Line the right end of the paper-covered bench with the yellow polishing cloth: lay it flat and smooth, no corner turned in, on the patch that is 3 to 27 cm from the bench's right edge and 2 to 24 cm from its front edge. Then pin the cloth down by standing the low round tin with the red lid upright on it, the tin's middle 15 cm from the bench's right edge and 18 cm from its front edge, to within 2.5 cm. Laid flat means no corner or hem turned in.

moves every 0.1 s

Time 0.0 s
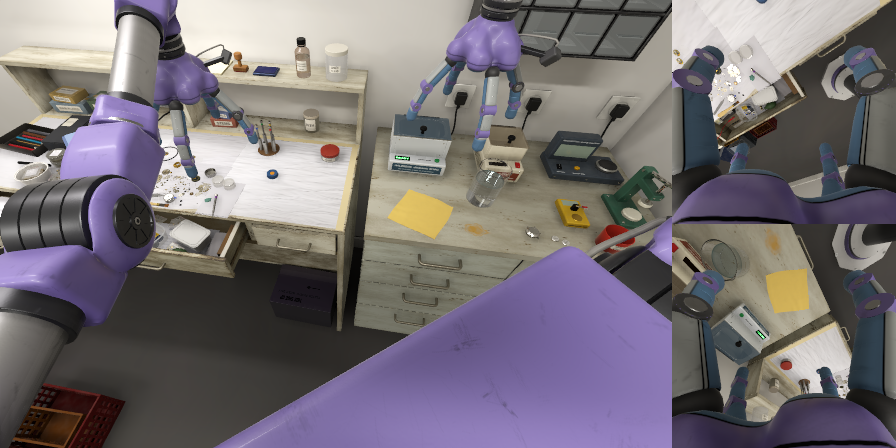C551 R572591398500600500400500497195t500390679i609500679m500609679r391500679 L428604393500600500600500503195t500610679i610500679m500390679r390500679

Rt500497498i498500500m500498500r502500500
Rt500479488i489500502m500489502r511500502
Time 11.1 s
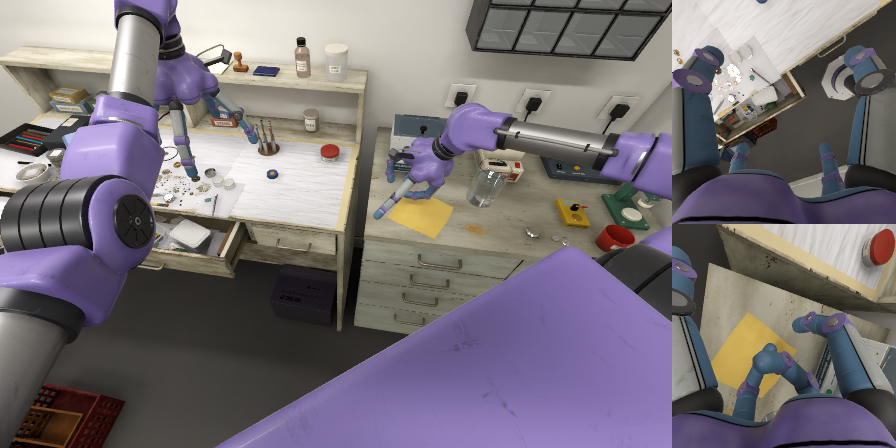C551 R548651403463588529558497581092t500362664i530500679m500474614r470500679 L428604393500600500600500503195t500610679i610500679m500390679r390500679

R484521505502502511500
R483519502500502509500
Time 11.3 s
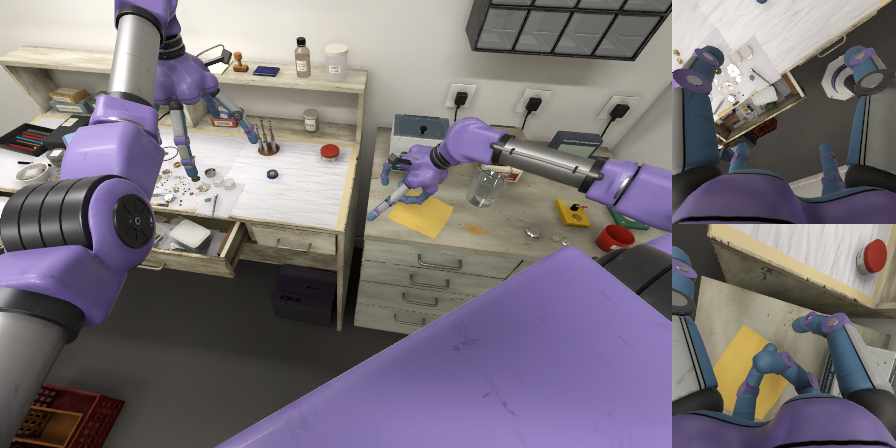C551 R544656404456584531559501580092t500362664i530500679m500474614r470500679 L428604393500600500600500503195t500610679i610500679m500390679r390500679

R490512503498501503500
R502501505497499495500
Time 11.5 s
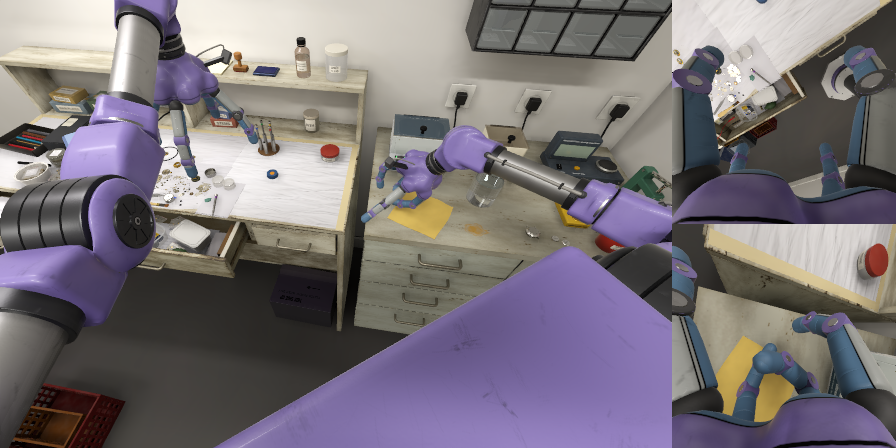C551 R542659404453583530560504580092t500362664i530500679m500474614r470500679 L428604393500600500600500503195t500610679i610500679m500390679r390500679

R511494504495498490500
R514494501494498488500
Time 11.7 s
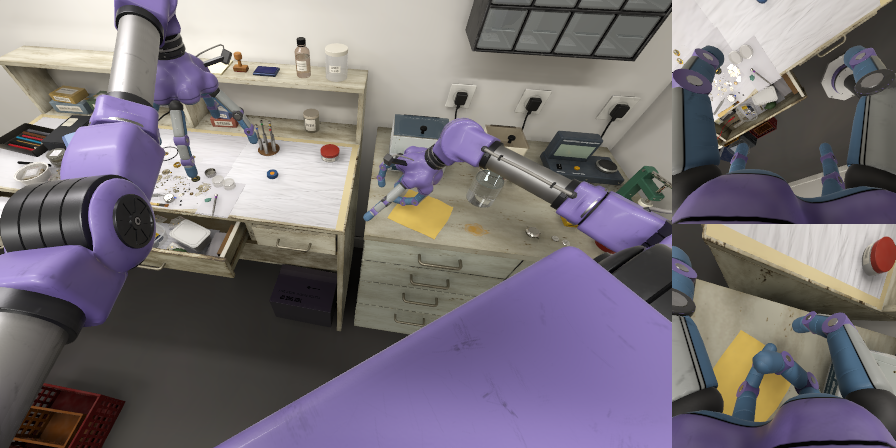C551 R544658405459587527559503581092t500362664i530500679m500474614r470500679 L428604393500600500600500503195t500610679i610500679m500390679r390500679

R515496498493499487500
R516498496492500487500
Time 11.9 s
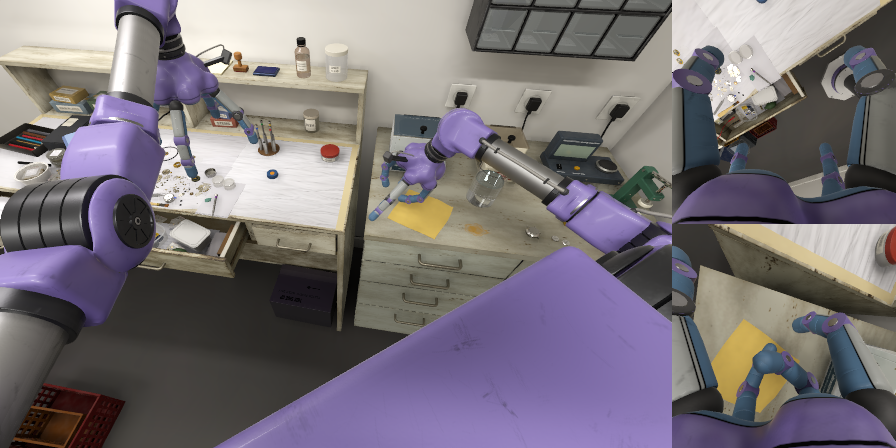C551 R548657405467592522558502581092t500362664i530500679m500474614r470500679 L428604393500600500600500503195t500610679i610500679m500390679r390500679

R517500495491500487500
R517501494491499487500
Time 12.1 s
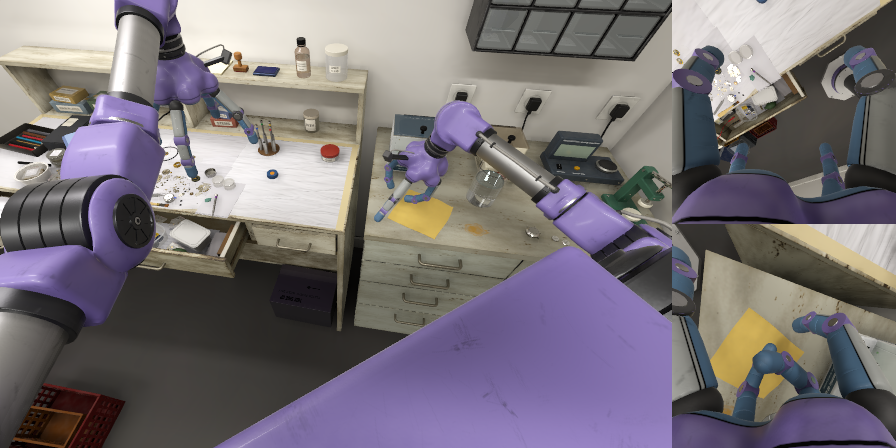C551 R552657403475596516558502582092t500362664i530500679m500474614r470500679 L428604393500600500600500503195t500610679i610500679m500390679r390500679

R517503494491499487500
R517505493492499486500
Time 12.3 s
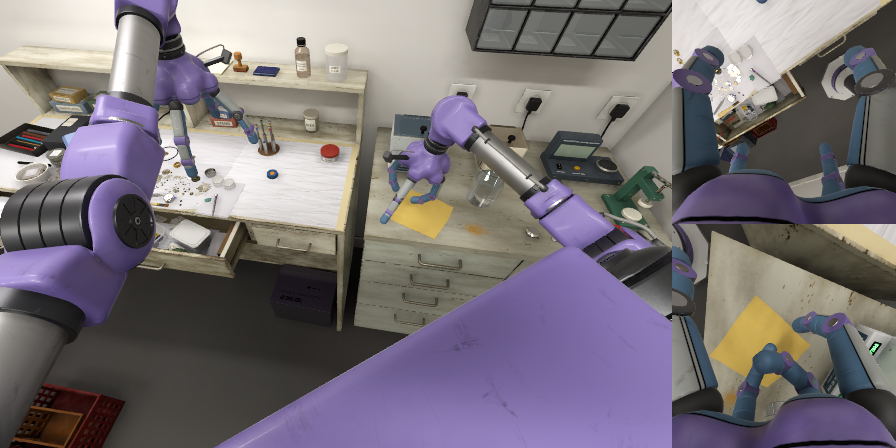C551 R555657402484598509557502582092t500362664i530500679m500474614r470500679 L428604393500600500600500503195t500610679i610500679m500390679r390500679

R515506494492499487500
R512505495493499489500
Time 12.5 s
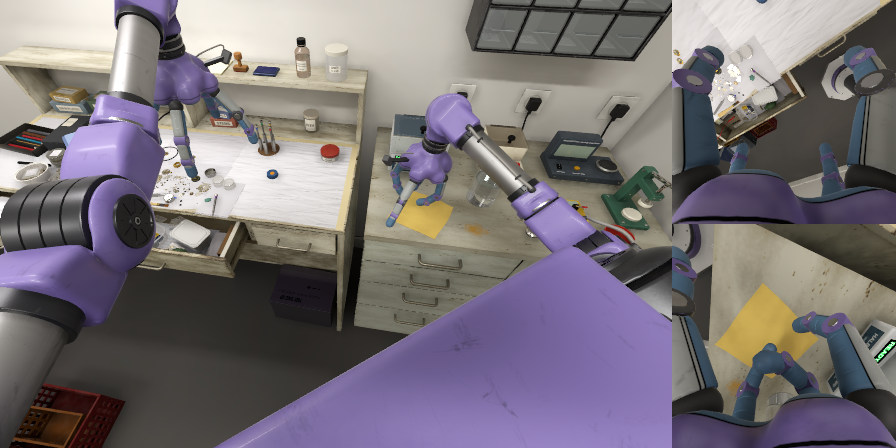C551 R559659400493600504556501583092t500362664i530500679m500474614r470500679 L428604393500600500600500503195t500610679i610500679m500390679r390500679

R508508497496500492500
R504513499
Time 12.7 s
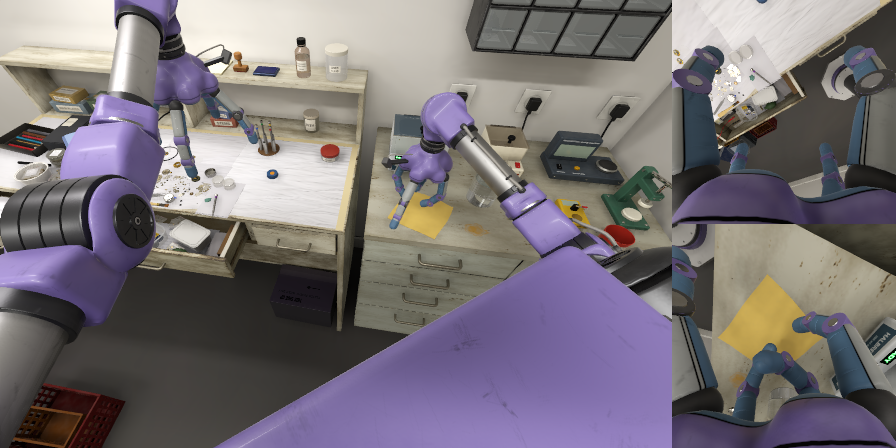C551 R561660400498600501556501583092t500362664i530500679m500474614r470500679 L428604393500600500600500503195t500610679i610500679m500390679r390500679

R502515500
R500515500
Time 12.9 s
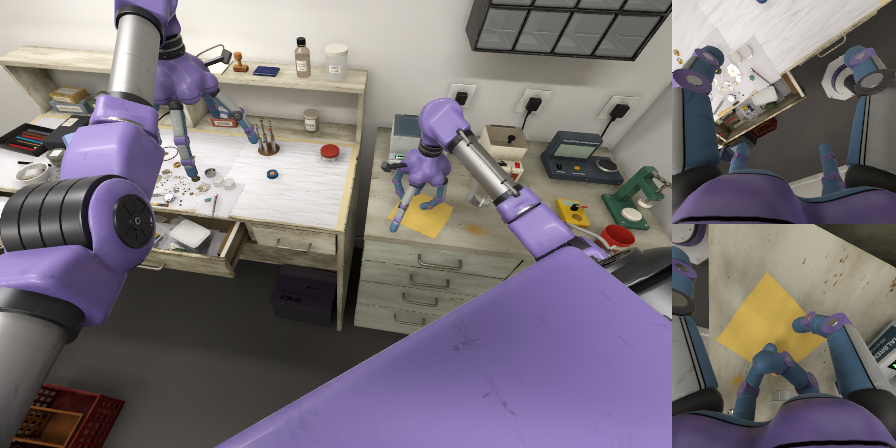C551 R561663400499600500556500583092t500362664i530500679m500474614r470500679 L428604393500600500600500503195t500610679i610500679m500390679r390500679

R500513499
R500510499
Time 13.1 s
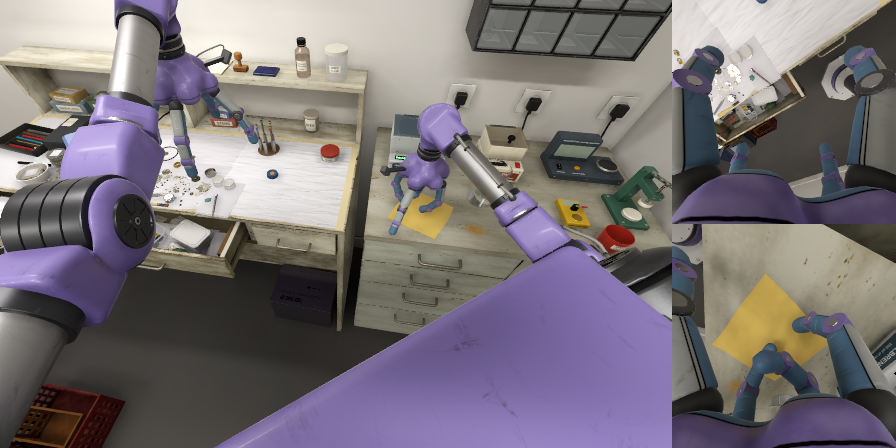C551 R561666400499600500556500583092t500362664i530500679m500474614r470500679 L428604393500600500600500503195t500610679i610500679m500390679r390500679

R500506500
hold
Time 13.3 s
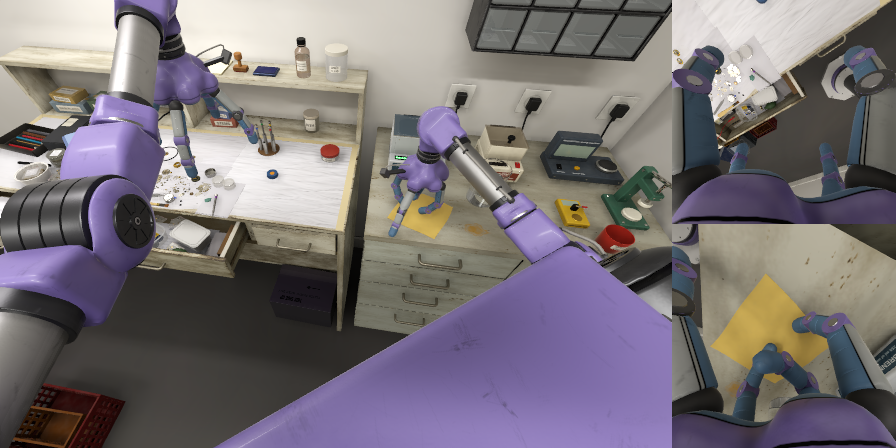C551 R561667400500600500556500583092t500362664i530500679m500474614r471500678 L428604393500600500600500503195t500610679i610500679m500390679r390500679

hold
Ri488500500r512500500
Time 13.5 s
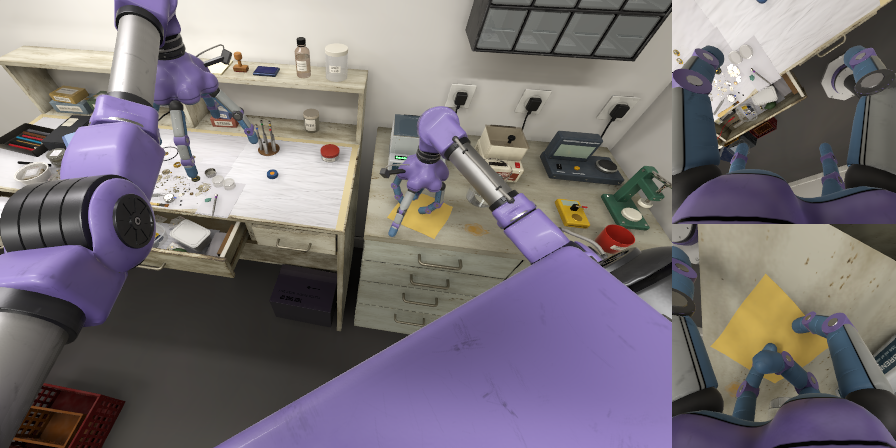C551 R561667400500600500556500583092t500362664i529500679m500474614r471500678 L428604393500600500600500503195t500610679i610500679m500390679r390500679

hold
Ri488500500r512500500
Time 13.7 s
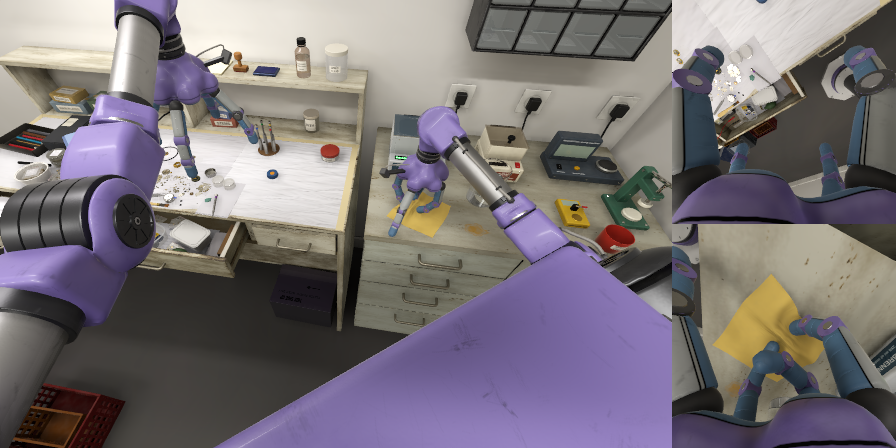C551 R561667400500600500556500583092t500362664i521500679m500474614r479500679 L428604393500600500600500503195t500610679i610500679m500390679r390500679

Ri485500496r514500496
Ri484500494r516500494
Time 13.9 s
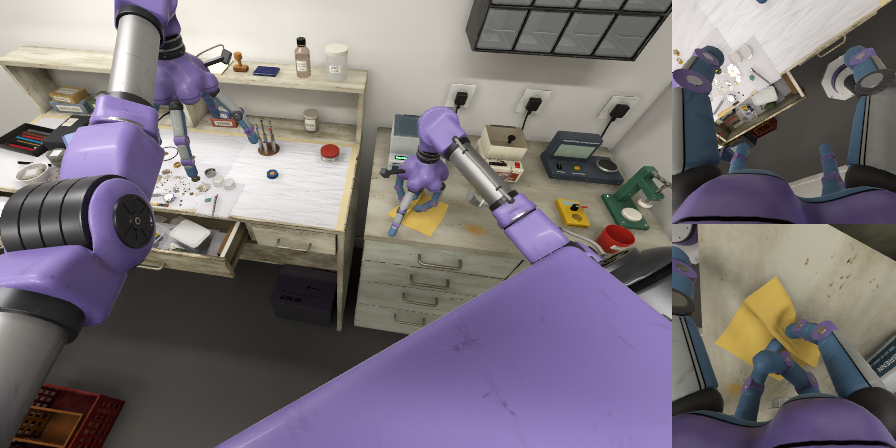C551 R561668400500600500556500583092t500362664i514500678m500474614r486500678 L428604393500600500600500503195t500610679i610500679m500390679r390500679

Ri487500494r513500494
Rr509500496
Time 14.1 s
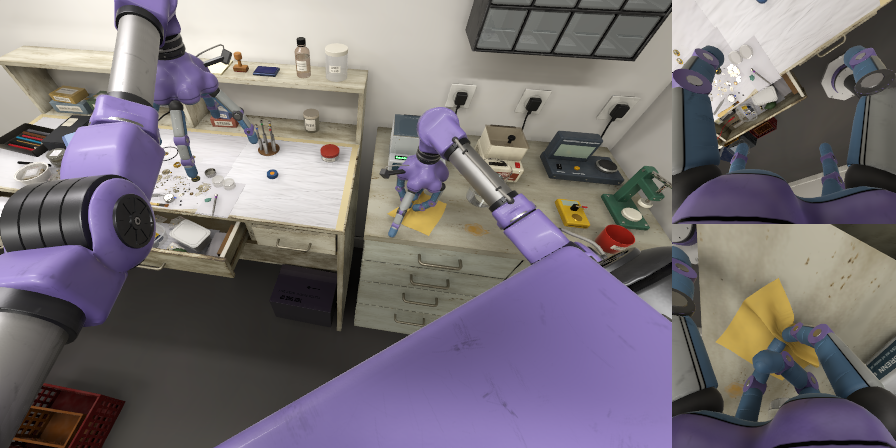C551 R561668400499600500556500583092t500362664i510500677m500474614r490500677 L428604393500600500600500503195t500610679i610500679m500390679r390500679

hold
hold
R497492502500498502500i491500495
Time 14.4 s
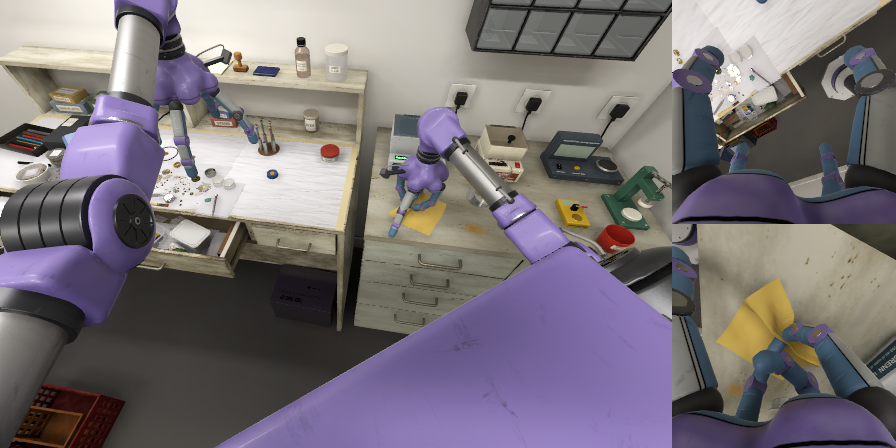C551 R561668400499600500556500583092t500362664i510500677m500474614r491500677 L428604393500600500600500503195t500610679i610500679m500390679r390500679

R492483505501496504500
R485476508503494506500
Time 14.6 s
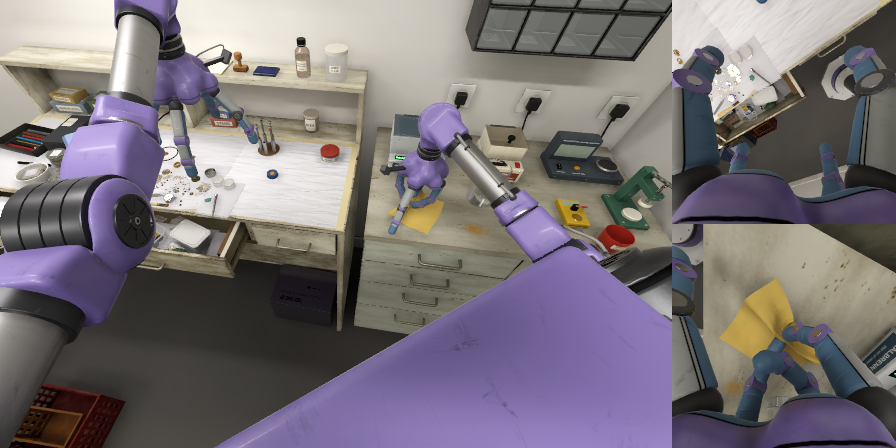C551 R560664401497600501554501584092t500362664i510500677m500474614r491500677 L428604393500600500600500503195t500610679i610500679m500390679r390500679

R478475510504492508500
R470481511503491509500
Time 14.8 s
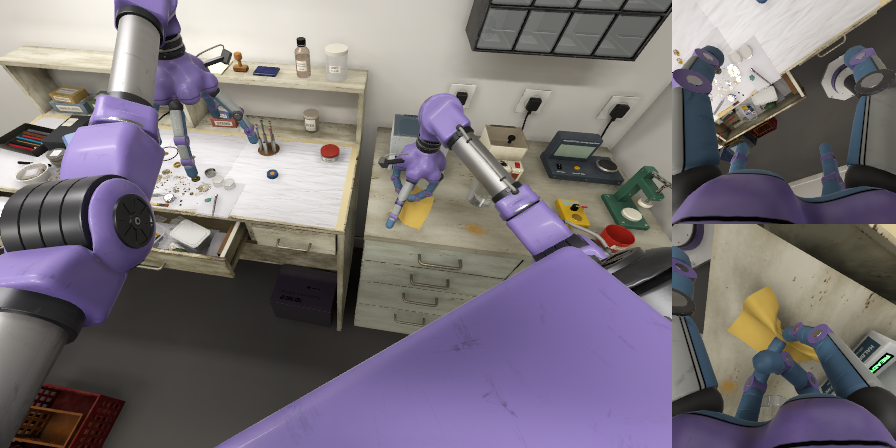C551 R555659403491600504549501587092t500362664i510500677m500474614r491500677 L428604393500600500600500503195t500610679i610500679m500390679r390500679

R464491510503492509500
R461498510504492509500
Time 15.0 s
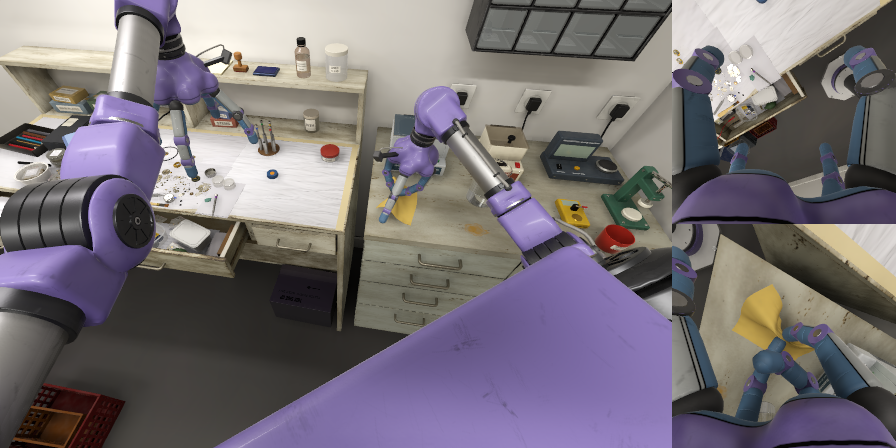C551 R547657405484599505543503590092t500362664i510500677m500474614r491500677 L428604393500600500600500503195t500610679i610500679m500390679r390500679

R461500509504492508500
R461501509503492508500
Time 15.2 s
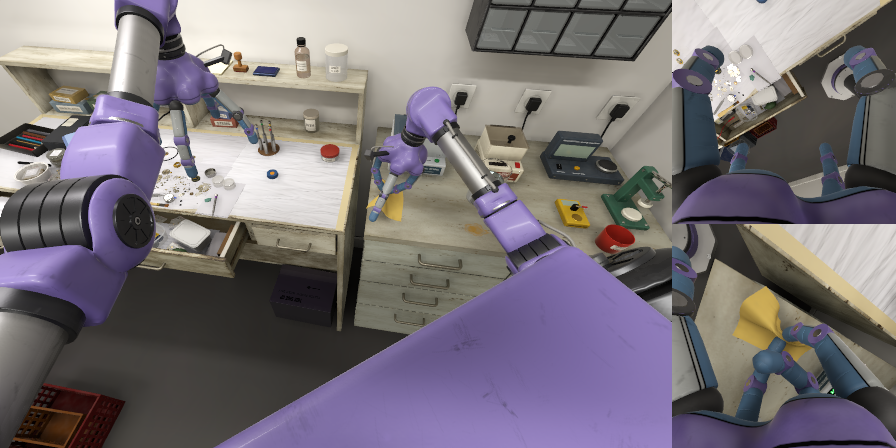C551 R538657407478597506537503593092t500362664i510500677m500474614r491500677 L428604393500600500600500503195t500610679i610500679m500390679r390500679

R461501510503492509500
R461501509504492509500
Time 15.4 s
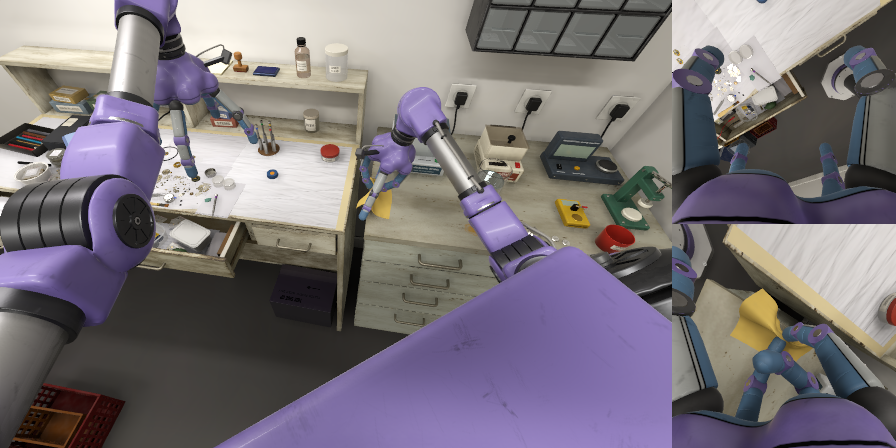C551 R530657409471595506531503595092t500362664i510500677m500474614r491500677 L428604393500600500600500503195t500610679i610500679m500390679r390500679

R461500509504493508500
R461500509504493508500
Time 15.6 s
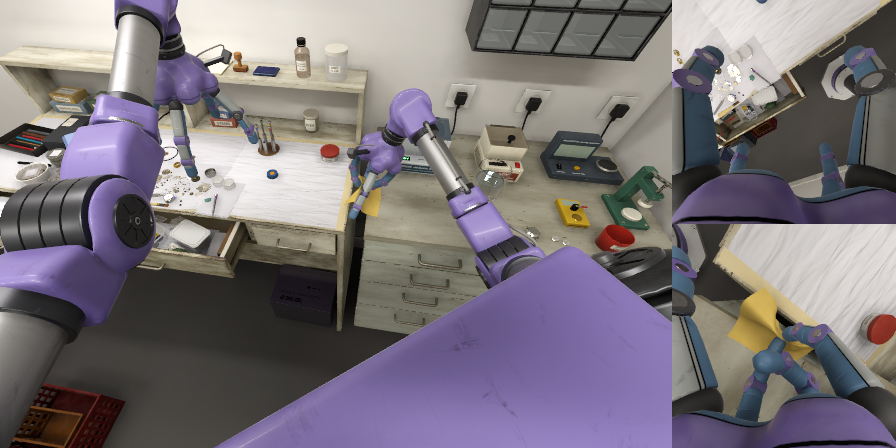C551 R521657411465593507526502597092t500362664i510500677m500474614r491500677 L428604393500600500600500503195t500610679i610500679m500390679r390500679

R462501509504492508500
R468501508503493507500
